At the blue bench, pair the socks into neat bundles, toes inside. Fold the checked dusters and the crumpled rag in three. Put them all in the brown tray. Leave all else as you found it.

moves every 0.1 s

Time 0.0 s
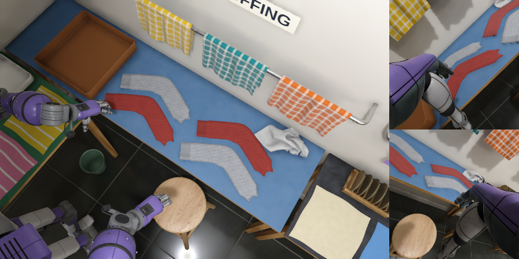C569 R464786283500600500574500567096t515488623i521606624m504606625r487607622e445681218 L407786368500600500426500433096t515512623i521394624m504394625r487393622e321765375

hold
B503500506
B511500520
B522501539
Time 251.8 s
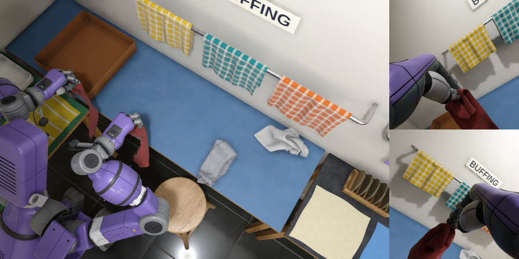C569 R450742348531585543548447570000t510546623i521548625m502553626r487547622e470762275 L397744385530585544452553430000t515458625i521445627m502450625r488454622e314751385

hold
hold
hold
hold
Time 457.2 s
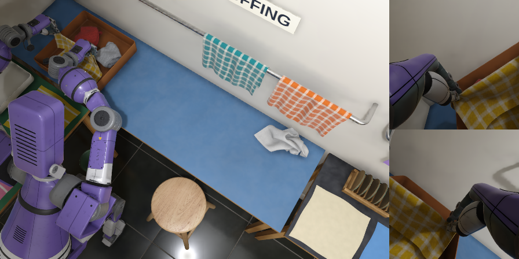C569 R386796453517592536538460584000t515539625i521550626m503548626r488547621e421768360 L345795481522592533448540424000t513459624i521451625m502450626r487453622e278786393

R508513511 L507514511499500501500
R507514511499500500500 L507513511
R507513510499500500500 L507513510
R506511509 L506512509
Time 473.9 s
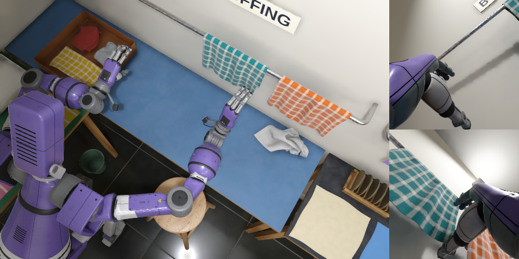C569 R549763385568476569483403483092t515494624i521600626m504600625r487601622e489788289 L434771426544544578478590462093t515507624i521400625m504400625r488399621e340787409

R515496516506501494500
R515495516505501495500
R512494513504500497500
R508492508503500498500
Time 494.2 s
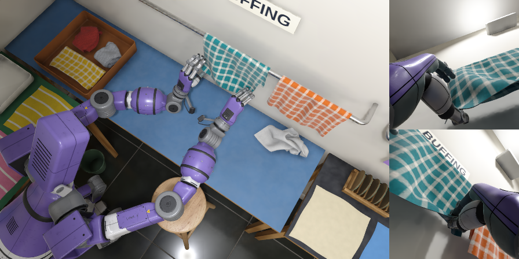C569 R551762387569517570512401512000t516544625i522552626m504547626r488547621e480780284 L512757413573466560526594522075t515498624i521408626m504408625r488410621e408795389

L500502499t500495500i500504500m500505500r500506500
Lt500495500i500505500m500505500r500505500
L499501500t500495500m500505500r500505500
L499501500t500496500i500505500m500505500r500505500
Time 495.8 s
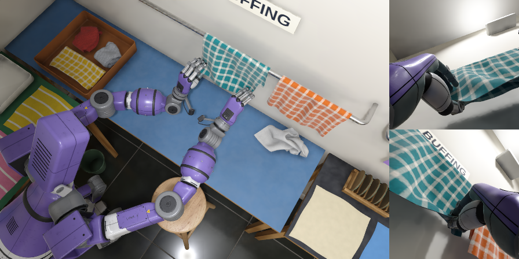C569 R551762387569517570512401512000t516544625i522552626m504547626r488547621e480780284 L511760412573466559526594522031t515478624i521432626m504433625r487434621e408796390

L499502500t500495500i500506500m500505500r500504500
L500502500t500495500i500506500m500505500r500504500
L501503501t500495500i500506500m500505500r500504500
L501503500t500495500i500506500m500505500r500504500
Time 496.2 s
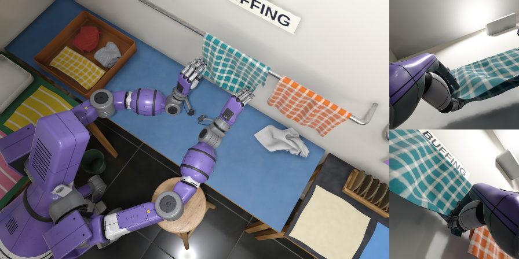C569 R551762387569517570512401512000t516544625i522552626m504547626r488547621e480780284 L511760412573466560526594522018t515472625i521439626m504439625r487439621e408796390

L501503501t500495500i500506500m500505500r500504500
L501503500t500495500i500506500m500505500r500504500
L501503501t500495500i500506500m500505500r500504500
L501503501t500495500i500507499m500505500r500505500
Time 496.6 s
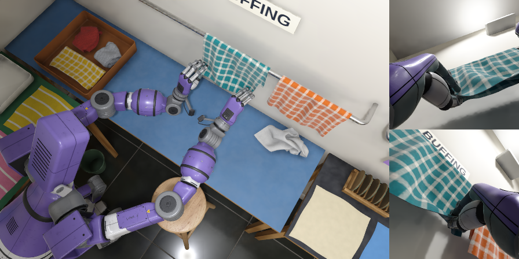C569 R551762387569517570512401512000t516544625i522552626m504547626r488547621e480780284 L511762412573466559526594522006t515466625i521446626m504445626r487443621e408796389

L501504501t500495500i500507499m500505500r500505500
Lt500495500m500505500r500505500
Lt500494500i500504499m500505500r500505500
Lt500493499r500505500
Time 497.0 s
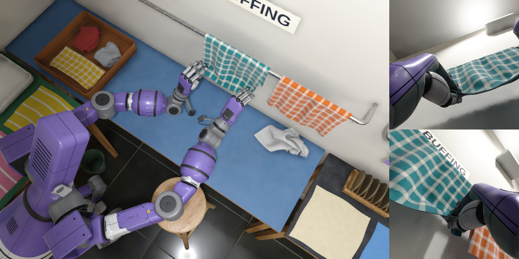C569 R551762387569517570512401512000t516544625i522552626m504547626r488547621e480780284 L512763413573466560526594522000t515464625i521451625m504450626r487449621e408797389

Lt500491499
Lt502482494i498510496m500505497
Lt503469486i497518492m501509495
Lt505459477i496525487m501513492
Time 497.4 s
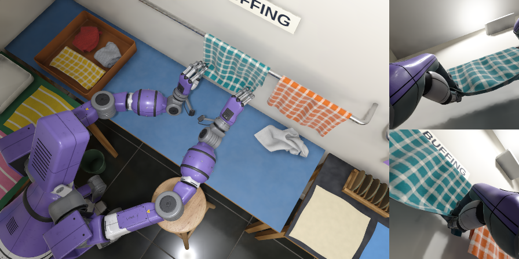C569 R551762387569517570512401512000t516544625i522552626m504547626r488547621e480780284 L512763413573466560526594522000t515461626i521450625m504452626r487453621e408797389

hold
hold
hold
Li496522488
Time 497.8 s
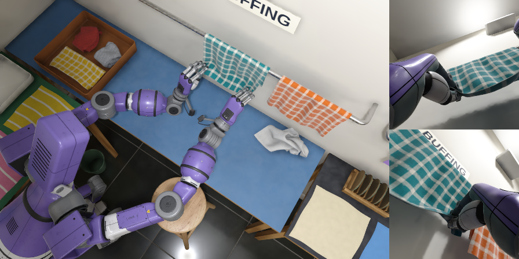C569 R551762387569517570512401512000t516544625i522552626m504547626r488547621e480780284 L512763413573466559526594522000t515460625i522452625m504452626r487453621e409797389

hold
hold
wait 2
R498499497 L498499498498499501500
R496499494499499501500 L496498495496498504500
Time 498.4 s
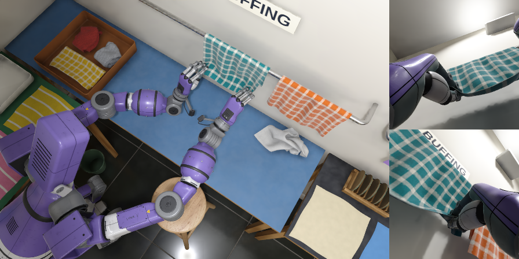C569 R550762387569517570512401512000t516544625i522552626m504547626r488547621e481780283 L511763413573467560525594521000t515459625i522451625m504452626r487453621e408797390

R494497489499498501500 L493496491494496506500
R492496487499498501500 L492494488493496508500
R491495485498498501500 L491493486492496509500
R490495485498497502500 L490492486492496508500
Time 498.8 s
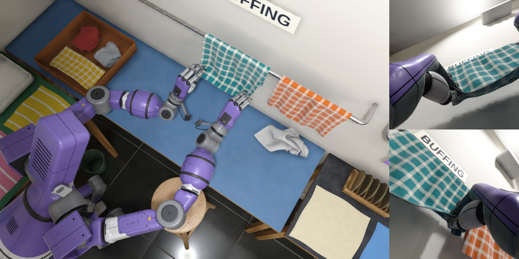C569 R548761382568519571513402514000t516545625i522552626m504547626r488547621e482778275 L509761409572479566516598514000t515459625i522451625m504452626r487453621e403796395

R489494483498498502500 L489492485492497508500
R489492483498499502500e501487476 L489491484492498509500e493493508
R488491482497500503500 L487489484491499509500e494490507
R487490482497500503500 L487489483491499509500e496490505
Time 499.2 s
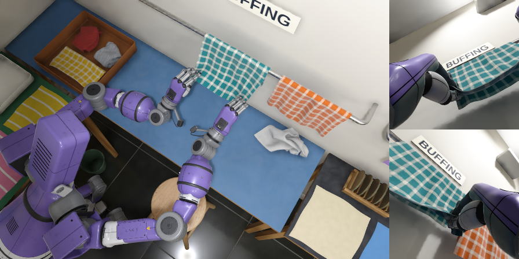C569 R543758376566523572516403517000t516545625i522552626m504547626r488547621e483774265 L504759403571496570503600502000t515459625i522451625m504452626r487453621e400794398

R487490481497500503500 L487488482491499509500
R487491481497500503500 L488489482492499509500
R487490480497500503500 L488489483492499509500
R486491481496500503500 L488490484492498509500
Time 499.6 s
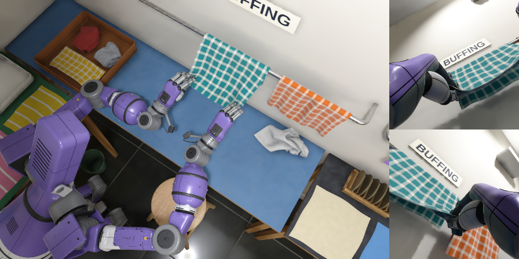C569 R537755368565529571520404521000t516545625i522553626m504548626r488547621e481769255 L499755396570514570490599490000t515459625i522451625m504452626r487453621e400791399

R486491481495500504500 L489490484492499508500
R486491481495500505500e493488477 L489491485492499508500
R486491481495500505500e493491477 L489491485492499507500
R486492481494500505500e493492480 L489491485492499507500
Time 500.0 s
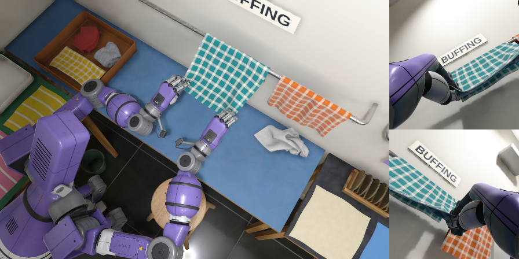C569 R531751359563538568526407528000t516545625i522553626m504548626r488547621e479764246 L493751389566531568478595477000t515459625i522451625m504452626r487453621e402786397

R486492481494501505500e493494480 L490492486492500508500
R486493481494501505500e493495482 L490492487492500508500
R486494481494500505500e493496482 L490494487492499507500
R485496481494500505500e493497483 L490495487492499507500
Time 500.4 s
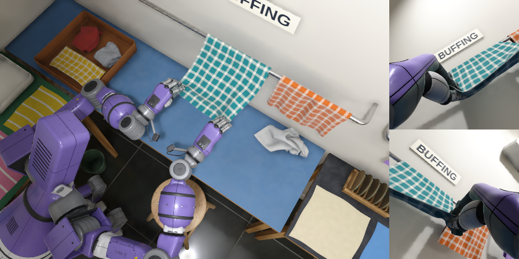C569 R525749350560548564533412535000t515545625i522553626m504548626r488547621e476762238 L489749383561546564468589467000t515458625i522450625m504452626r487453621e405782394

R485497482495502505500e494499484 L490496487494501506500
R485498482496503505500e496503487 L490498487495502506500t505463479
R485499481496505504500e496503488 L490499487496504505500
R485500481496505504500e497504490 L491499487496505504500
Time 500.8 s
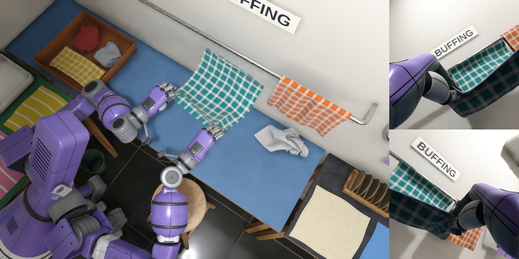C569 R518748343559555558540417539000t515545625i522553626m504548626r488547621e474763232 L484748377559556559460583461000t515458624i522450625m504452626r487453621e406779392

R484499482497505504500e497503491 L491499488497505503500
R484499482497505504500e498504493 L491499488497505503500
R484499481497506504500e498504494 L491500488497505504500e498495501
R484500482496506504500e499504495 L491499488496505504500e496490502
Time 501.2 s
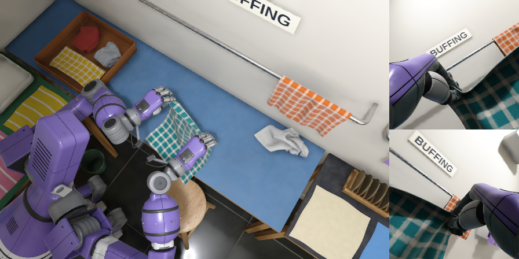C569 R512748335560561551547421539000t515545624i522553626m504548626r488547621e473764229 L481748372560561552453579461000t515458624i522450625m504452626r487453621e406778392

R484500482496505504500e499504496 L491499488497505504500e494486503
R484500482497505504500e499503496 L490499487497505504500e493484504
R484501482497505504500e499503497 L491501487497506504500e492486504
R484501483497505503500e500503498 L491501488497506503500e495491503
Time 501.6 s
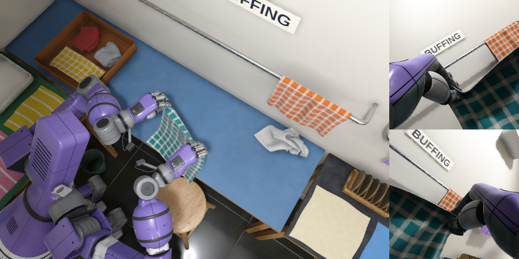C569 R506748328561565545553424539000t515546624i522553626m504548626r488547621e472766227 L477748367560566545447575461000t515458624i522450626m504452626r487453621e404772394

R485502484497505503500e501504499 L492502489498505503500
R487502486498505503500e501502501 L492502489498504503500
R489502488498504503500e501502500 L494502491498503503500
R492501492498503502500e501501501 L496502494499502502500e496495500
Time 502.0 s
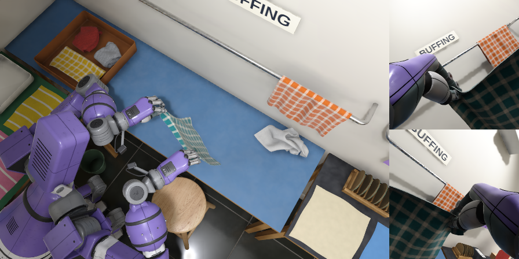C569 R499749321561570538559428537000t516546624i522553626m504548626r488547621e473767227 L473749362560570539441572462000t515458624i522450626m504452626r487453621e403771394

R495501495 L498501497499502501500
L499500499
hold
hold
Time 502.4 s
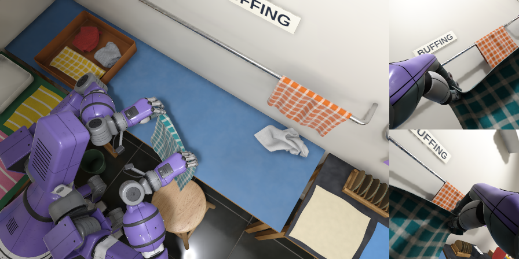C569 R498750319561571537560429537000t515546624i522553626m504548626r488547621e473767227 L473749361560571537440571463000t515458624i522450626m504452626r487453621e402770394

hold
hold
hold
hold
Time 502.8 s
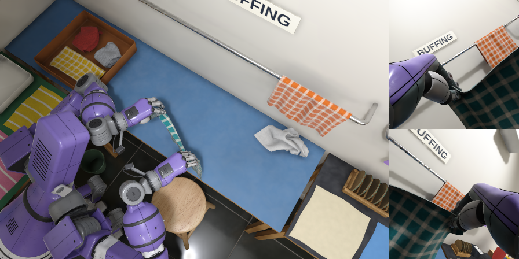C569 R498750319561571537560429537000t515546624i522553626m504548626r488547621e473767227 L473749361560571537440571463000t515458624i522450626m504452626r487453621e402770394

hold
hold
hold
hold
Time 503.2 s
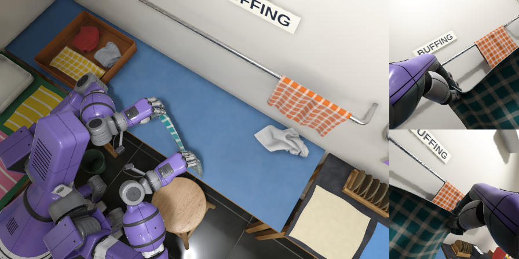C569 R498750319561571537560429537000t515546624i522553626m504548626r488547621e473767227 L473749361560571537440571463000t515458624i522450626m504452626r487453621e402770394

hold
hold
hold
hold
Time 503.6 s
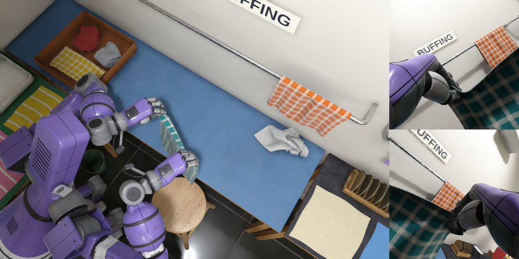C569 R498750319561571537560429537000t515546624i522553626m504548626r488547621e473767227 L473749361560571537440571463000t515458624i522450626m504452626r487453621e402770394

hold
hold
hold
hold
